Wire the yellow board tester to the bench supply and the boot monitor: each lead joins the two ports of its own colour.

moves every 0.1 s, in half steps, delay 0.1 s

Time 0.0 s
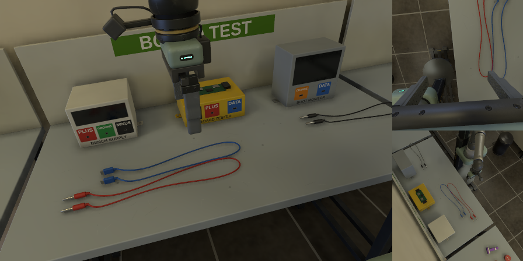C535 R491559349500600500477500597110e573502310

hold
B500500497
B502500490
B504500480
B506500470
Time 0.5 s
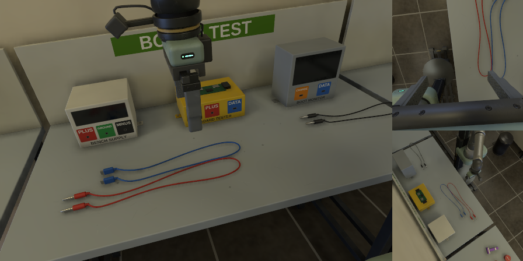C535 R491558351500600500479500598110e572502311

B507500461
B508501452
B510501444
B512501438
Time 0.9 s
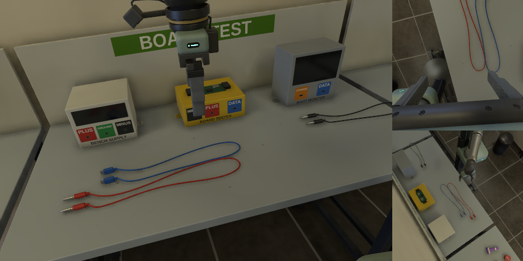C535 R496558367500600500494500600110e570502314

B513502432
B514503428
B514505425
B514505422
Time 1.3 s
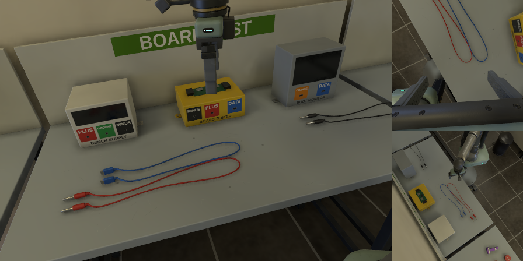C535 R507559386500600500516500599110e567502319

B514505421
B514507422
B513508425
B512508428
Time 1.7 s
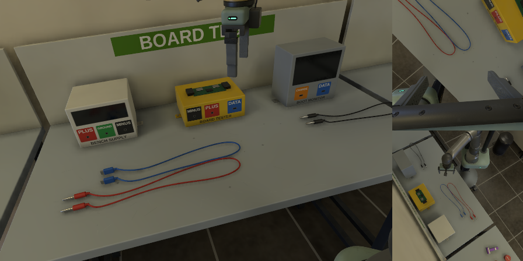C535 R524559402500600500539500592110e566502322

B510507432
B509507438
B507507445
B506507452
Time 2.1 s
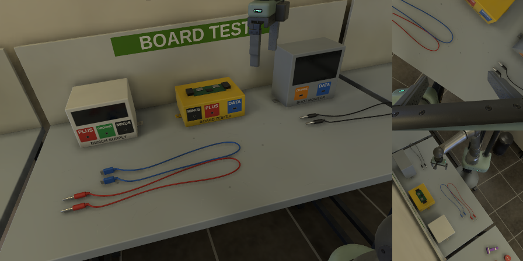C535 R540559411500600500556500583110e566502324

B505505461
B504504470
B502503479
B501501489
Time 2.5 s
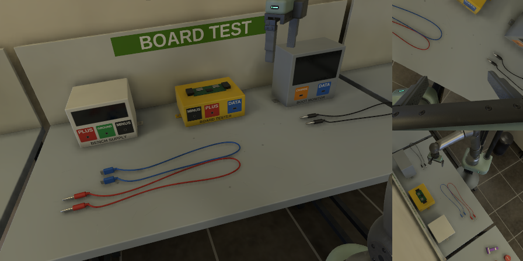C535 R549559414500600500564500577110e566502325

hold
hold
hold
hold
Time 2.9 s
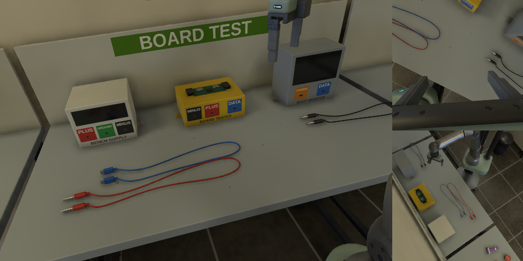C535 R550559414500600500565500576110e567502325

hold
hold
R516516511
R535532523501498502500
R554548535503488505500
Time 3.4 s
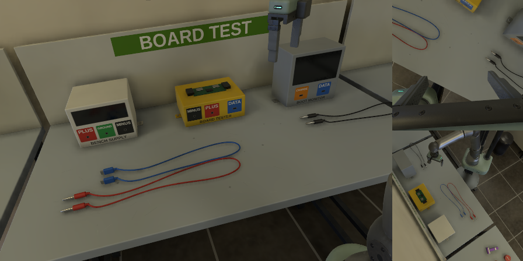C535 R551560415500600500565500576110e567502326

R564556541508478509460
R571562544510468517460
R571562544512460521460
R571562544512456523460
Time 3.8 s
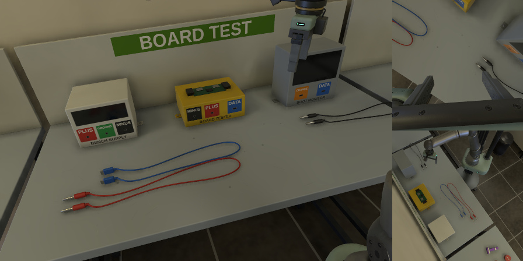C535 R566574425489599505548501588069e571504334

R568562543511452526463
R570562542509450530500
R566562539506450529500
R561570538504454526500
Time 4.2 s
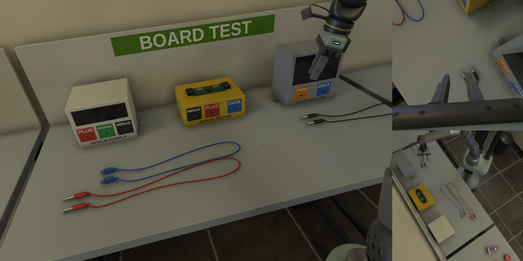C535 R582587434467594503513501599028e583512349

R554578531502460522500
R539582521500468519500
R524580513499476514500
R509568506500486507500
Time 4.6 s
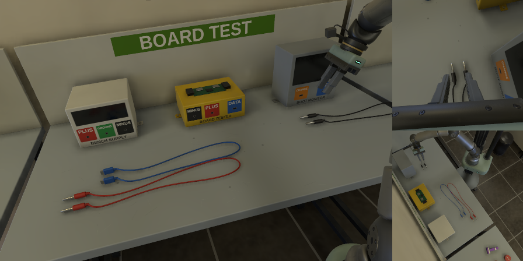C535 R591603440454588493487501599028e593523362

R503552501
R500528500
R500510500500500500500
hold
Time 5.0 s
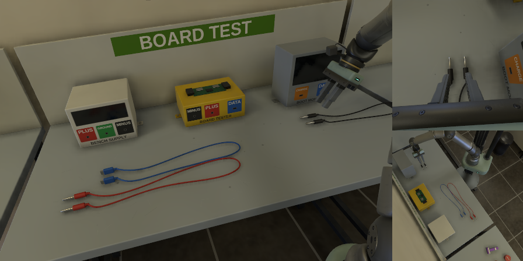C535 R593614441451587490481500598028e596529367

hold
R490516511
R483534522
R480546521
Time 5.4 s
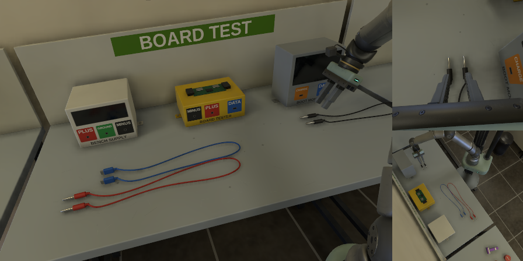C535 R592615442451587490481500598028e596530368

R484548512
R489540505
R494528501
R497512499
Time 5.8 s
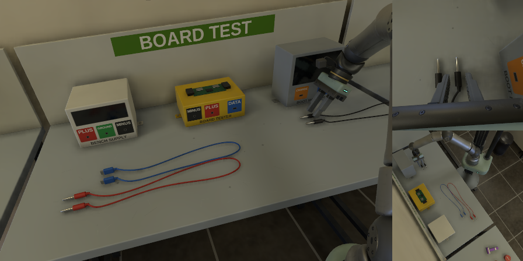C535 R588625445451587490481501598028e596535373

hold
hold
R498502501500500500472
hold
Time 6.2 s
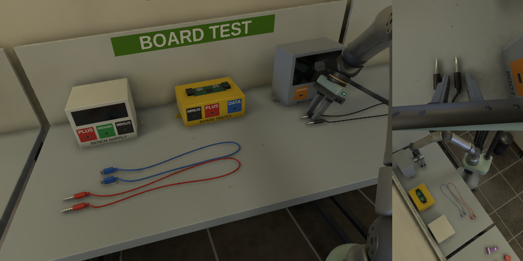C535 R588627445451587490481500598027e596535373

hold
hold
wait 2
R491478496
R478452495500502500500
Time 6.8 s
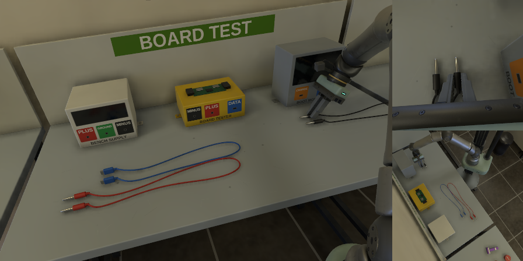C535 R588627445451587490481500598012e596534372

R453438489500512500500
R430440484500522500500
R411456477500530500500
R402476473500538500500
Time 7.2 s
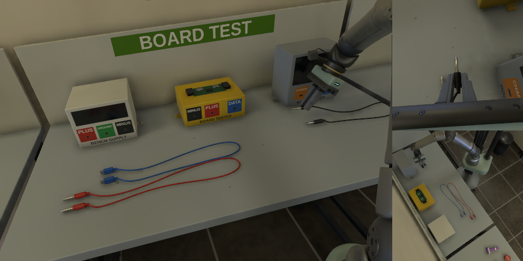C535 R578615443450587495490500599013e590525366

R399492472500546500500
R398498471500550500500
R401500471500554500500
R401500471500556500500
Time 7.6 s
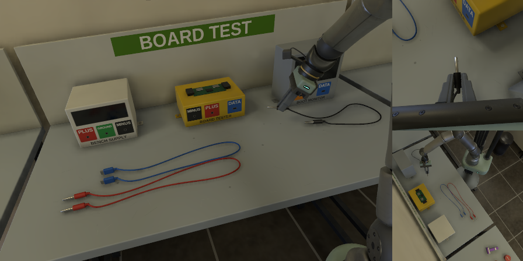C535 R553612436452587514528500596012e576511350

R401502471500558500500
R402502473500558500500
R409500473500552500500
R417500475499548498500
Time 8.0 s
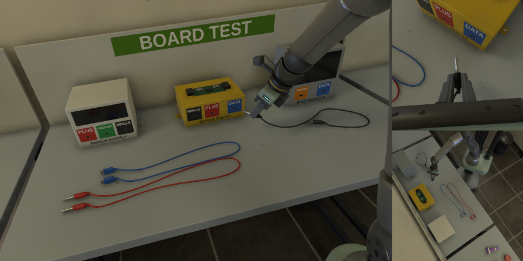C535 R531613429463587533567500575012e565506339

R421502478499546498500
R423500477500540500500e444498473
R424502476500536500500e443502476
R418504480500536500500e428508478
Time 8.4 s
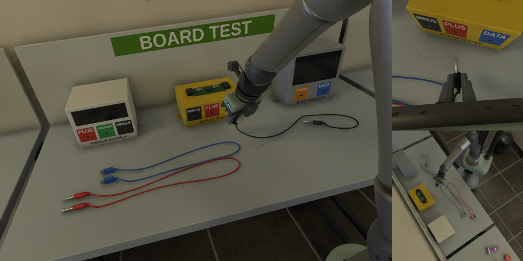C535 R514613424476587543587500550012e552505332

R406506484500536500500e419516482
R414512501501530502500e420524495
R431520521501522502500e426532512
R456524531500512500500
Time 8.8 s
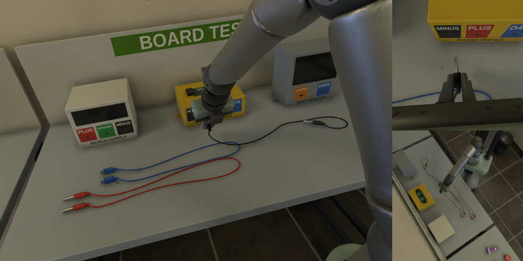C535 R495615423487587548596500528012e535510331

R479520534500506500500
R494512525
hold
hold
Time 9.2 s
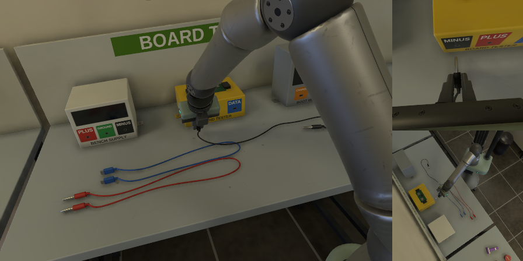C535 R491619429489587548597499523012e530514335

hold
hold
R500500504498500501500
R501500509
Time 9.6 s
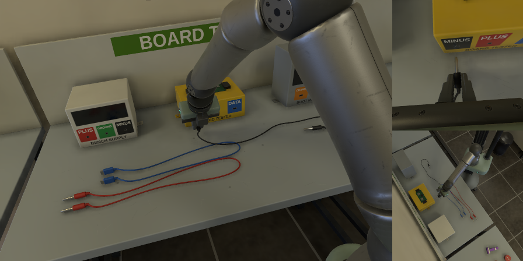C535 R491619429489587548597500524012e531514336

R500498512497500499500
R500498512497500499500
R500500512496498500500
R500500512
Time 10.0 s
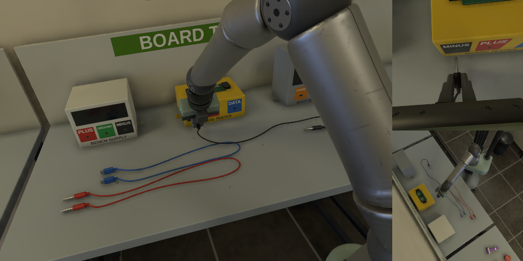C535 R491619431489588546597500524012e531515338

R500500512497500499500
R498500513
R496500516
R497500518
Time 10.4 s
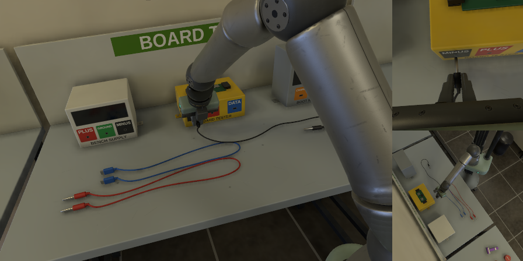C535 R490619434489589544597500524012e531516341

R497500518
R495498519
R496498516
R495498519
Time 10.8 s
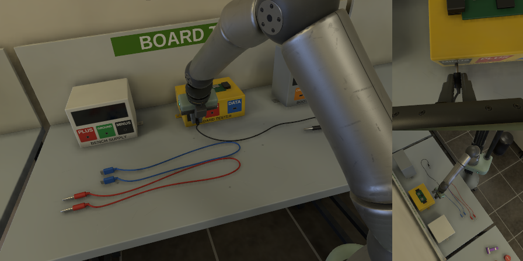C535 R490619438489589544597500524012e531518343

R495498519
R495498519
R496498524
R496498524
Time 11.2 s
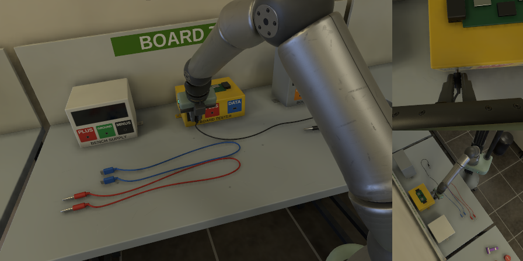C535 R489619440489589543597500524012e530519346

R496498524
R497498525
R496498524
R495498519
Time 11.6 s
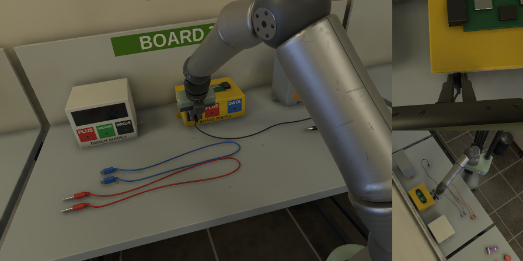C535 R489619442490590542597500524012e530520347

R496498512
R497498507
R499498505
hold
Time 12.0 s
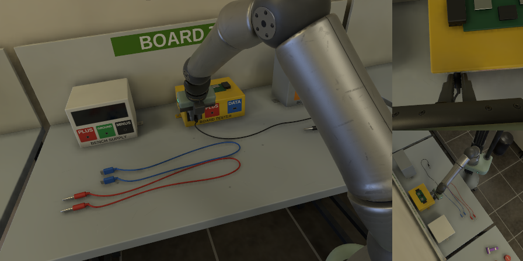C535 R489619442489590543597500524012e530520347

hold
R499498503
R500498500503500501516
R499498498
R501498497503500501500
R502500499
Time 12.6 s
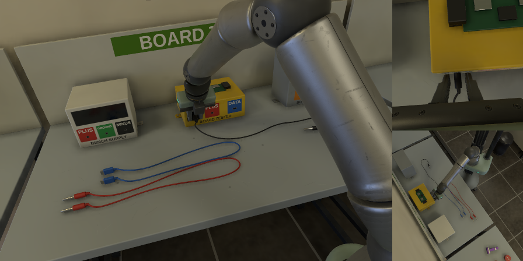C535 R489618441489589544597500524028e530520346

R501496497
R500480488
R499460475500498500500
R484452454500488500500
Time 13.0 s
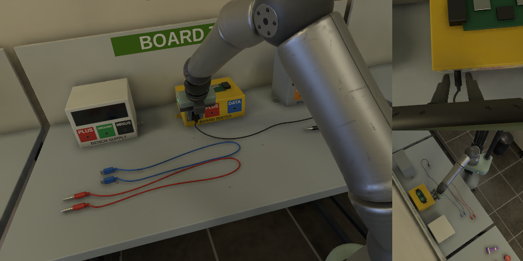C535 R489615439489589544597500524028e531517343

R461456435500478500500
R440472424502466499500
R428488424502458499500
R422498426501452502500
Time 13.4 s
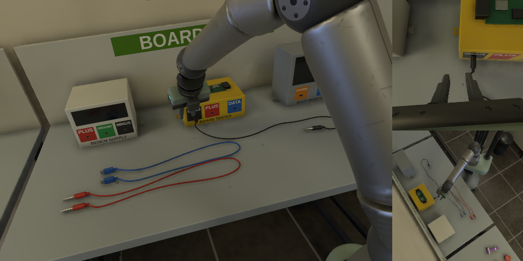C535 R479607425480589542590499543028e536511335

R422502426499448503500
R428502427501444502500
R431502432501444502500
R432502434501444502500
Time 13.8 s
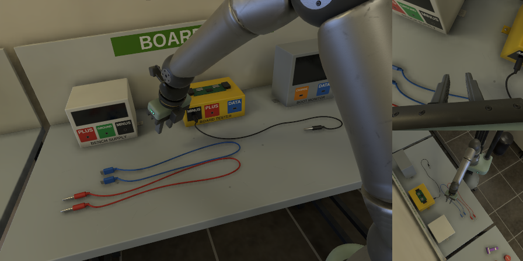C535 R464608410466588533570500572028e539510335

R432502434498444501500
R431502432498444501500
R431502432499444503500
R429502429499444503500
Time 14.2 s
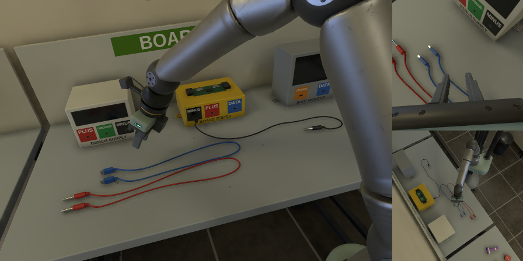C535 R449608395455588516533500594028e540512340

R427502425501444502500
R426502424501450502500
R427504425499456503500
R431510432499466503500
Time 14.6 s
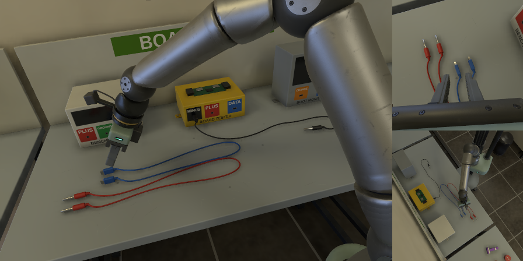C535 R431608376451587494488500599028e533519348

R439516441498476501500
R453524458500486500500
R469528479500494500500
R485518490
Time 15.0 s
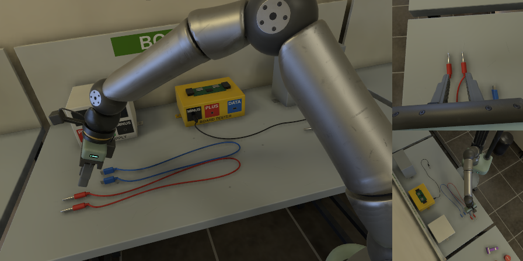C535 R419613365452587486472500596028e525525350

hold
R500500500
hold
R499504503
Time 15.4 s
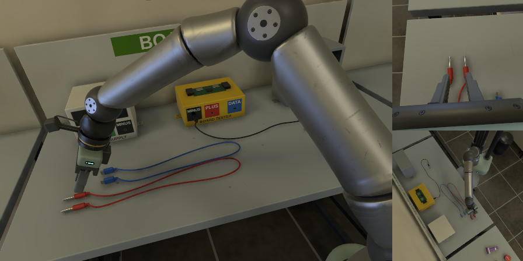C535 R418614365452587486472500596028e524525350

R491516512
R480532521
R478544518
R482548509
